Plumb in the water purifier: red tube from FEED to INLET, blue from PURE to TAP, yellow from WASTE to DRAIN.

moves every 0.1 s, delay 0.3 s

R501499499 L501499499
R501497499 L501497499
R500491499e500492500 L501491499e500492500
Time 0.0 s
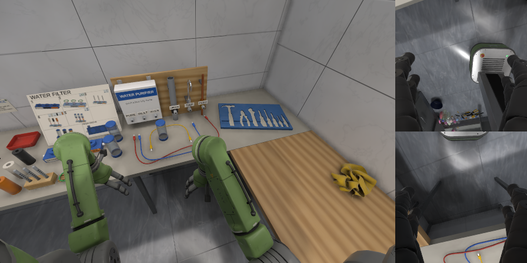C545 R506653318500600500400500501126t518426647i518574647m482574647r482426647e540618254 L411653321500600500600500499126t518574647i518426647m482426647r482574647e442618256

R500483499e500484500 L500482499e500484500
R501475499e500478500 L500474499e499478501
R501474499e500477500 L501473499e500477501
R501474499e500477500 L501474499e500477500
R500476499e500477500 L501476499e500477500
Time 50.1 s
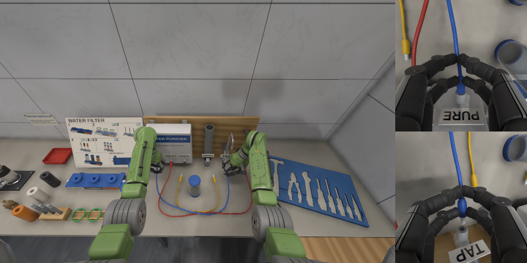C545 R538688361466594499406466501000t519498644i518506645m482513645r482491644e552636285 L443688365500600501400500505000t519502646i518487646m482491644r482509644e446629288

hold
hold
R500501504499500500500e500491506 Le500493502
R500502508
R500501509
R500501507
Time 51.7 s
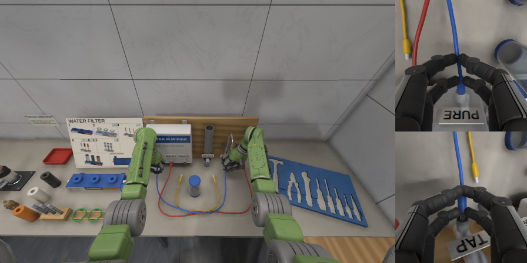C545 R538690369465594498406465501000t519497644i518506645m482511644r482492644e552631294 L444689366500600502400500504000t519502646i518487646m482491644r482509644e446630289

Rt500528480i500460468m500464475r500535474 Lr500450448
R500504503t499522485i500466476m500471482r500529481 L501501504
Rt499516490i500474484m500478488r500521488
Rt500510494i500483491m500487494r500513494
Rt500503498i500494497m500496499r500503499
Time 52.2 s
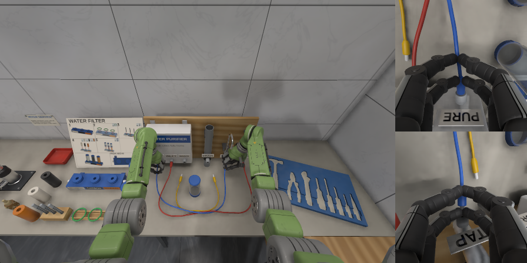C545 R538689370465594498406465501000t519497644i518506645m482508644r482495643e552630295 L443689365500600501400500505000t519502646i518488646m482491644r482509644e446630288

R500504502t500499499i500501500m500502501r500497501
R500503497t500499499
R500503493m500502501
R499503489r500499501
R499500488t500503498i500495497m500497499r500504499
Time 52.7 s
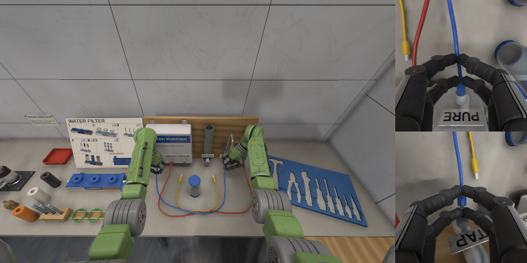C545 R538689370465594499406465501000t519494645i518507646m482508644r482495643e552631295 L443689365500600501400500505000t519502646i518488646m482491644r482509644e446630288

R500499490t500504498i500493497m500495498r500505498 L501500502
R500500493t500494501i500504502m500501502r500499502 L501500501
Rt500494502m500500503r500499503
Ri500503502m500500502r500500502
Rt500497501i500500501m500496501r500503501
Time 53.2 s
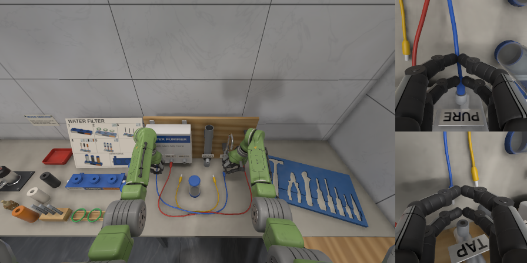C545 R538690365465594498406465501000t519494644i518507645m482508644r482494644e552633290 L443689365500600501400500504000t519502646i518488646m482492644r482509644e446630288

Rt500500501i500497500m500495500
hold
Rt500511494i500480489m500479489r500521489
R501500500t500530480i500458466m500457465r500544465
Rt500540465i500450442m500447438r500554437
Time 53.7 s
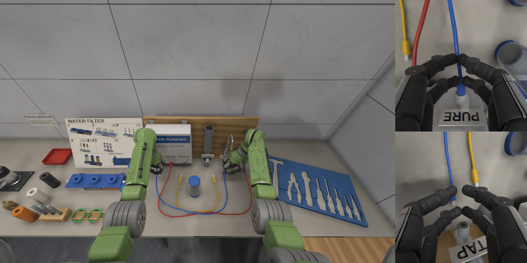C545 R538690364465594498406465501005t519488646i518509647m482507648r482494647e552634288 L443689364500600501400500504000t519502646i518488646m482492644r482509644e446630287

Rt500536470i500455450m500449444r500551443
Rt499492503i500508504m500501501r500498501
Rt499493503i500506504
Rt499491503i500514504m500510501r500489501 Li500556441
R500500496t500490501i500517502m500514499r500485499 Lt500465471i500551456m500544461r500456462
R500500492500500499500t500487501i500519501m500518500r500482500 Lt500492492i500524486m500519489r500482489
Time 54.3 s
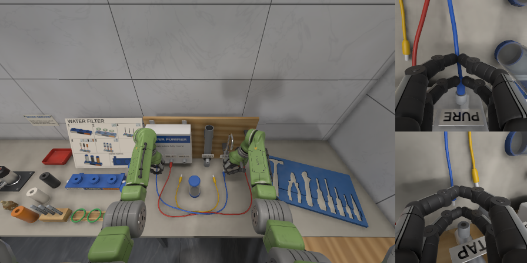C545 R538690364465594498406465501000t519493643i518502643m482505646r482496646e552634288 L443689364500600501400500504000t519502646i518488646m482492644r482509644e446630286

R500500488500499497500t500487500i500516500m500517500r500483500 Lt500519500i500493499m500488501r500511501
R499499486500499495500m500511500r500489500 Lt500525501i500484500m500481502r500519502
R498500484500499493500t500496500r500495500 Lt500526502i500479502m500477503r500521503
R498499484500499492500i500501500m500501500 L500499499t500513501i500486502m500484502
R498499484500498491500t500501500 L500491498t500503500i500495501m500495501r500505501
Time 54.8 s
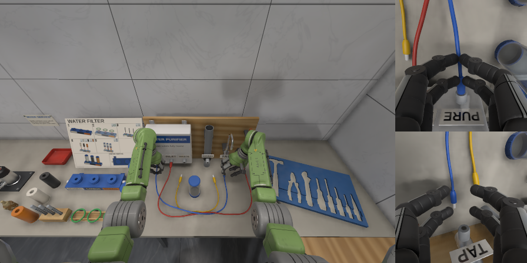C545 R538690361467594498406467501032t518475646i518523647m482523647r482477647e551635286 L443689364500600501400500504000t519506644i518490645m482491644r482510644e446630286

R498499485501499491500t500501500 L501480497t500498500m500501500r500499500
R497500486501499492500 L505472497500501500500i500501500
R497502488500499493500t500501501i500499500m500499500r500501500 L511469496500503500500
R498505490500499493500 L519473494500504500500
R499508492501499492500t500501500 L527479492499504500500
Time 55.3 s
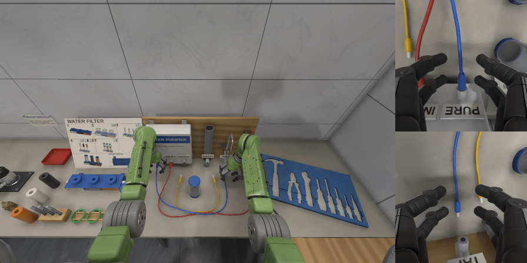C545 R538690353481598498402481499040t518472646i518528647m482528647r482472647e548638277 L444686364500600501400500505040t519528646i518472647m482471646r482529647e447629286

R498512493501499492500 L535487490499504500500
R498514495501499492500 L541492489499504500500
R499516496500499494500 L543498487499504500500
R500515497500499497500 L542501488
R500512499 L533506490500502499500
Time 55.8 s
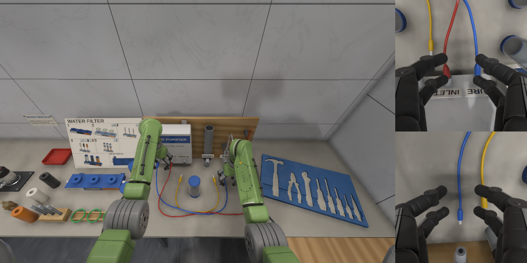C545 R537693349494600499400494497038t518473647i518527647m482527647r482473647e545640273 L454674361500600501401500511038t519527646i518473647m482472646r482528647e451625284

R500509499 L522508493500501499500
R500505499 L511507496
L504503498
hold
hold
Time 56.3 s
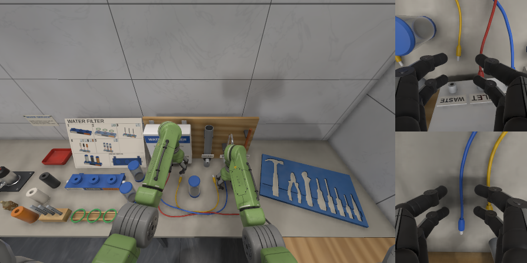C545 R537701348500600499400500496038t518473646i518527647m482527647r482473647e544642272 L473676356500600501401500515038t519527646i518473647m482472646r482528647e457626281

hold
hold
hold
R500498499
hold
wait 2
